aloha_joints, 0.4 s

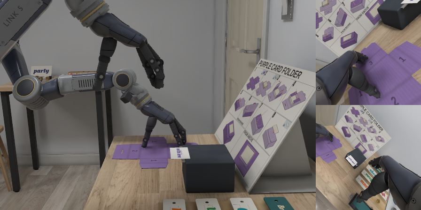R joints 86 70 -46 101 73 -98 0, 407 -456 262, 0 0 -100, 100 0 0, 96, tips 15 -12 123, 21 106 124, 4 106 125, -13 107 122, -28 104 102. L joints -57 53 44 52 -31 -56 -4, 574 -164 14, 2 -1 -100, -90 44 -2, 96, tips 15 13 123, 21 -106 124, 3 -106 125, -13 -107 122, -28 -104 102. Torso joints 510. Base. Camera 276 -1094 363, 28 93 -22, 95 -30 -2
[-0.989, 0.922, 0.776, 0.916, -0.543, -0.985, -0.074, 1.00, 0.015, 0.013, 0.123, 0.021, -0.106, 0.124, 0.003, -0.106, 0.125, -0.013, -0.107, 0.122, -0.028, -0.104, 0.102, 1.499, 1.216, -0.798, 1.767, 1.267, -1.714, -0.004, 1.00, 0.015, -0.012, 0.123, 0.021, 0.106, 0.124, 0.004, 0.106, 0.125, -0.013, 0.107, 0.122, -0.028, 0.104, 0.102, 0.510, 0.000, 0.000, 0.000]

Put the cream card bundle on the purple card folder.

[-0.993, 0.930, 0.766, 1.089, -0.500, -1.160, -0.181, 1.00, 0.015, 0.012, 0.123, 0.021, -0.106, 0.124, 0.003, -0.106, 0.125, -0.013, -0.107, 0.122, -0.028, -0.104, 0.102, 1.500, 1.217, -0.797, 1.768, 1.269, -1.715, -0.004, 1.00, 0.015, -0.012, 0.123, 0.021, 0.106, 0.124, 0.004, 0.106, 0.125, -0.013, 0.107, 0.122, -0.028, 0.104, 0.102, 0.510, 0.000, 0.000, 0.000]
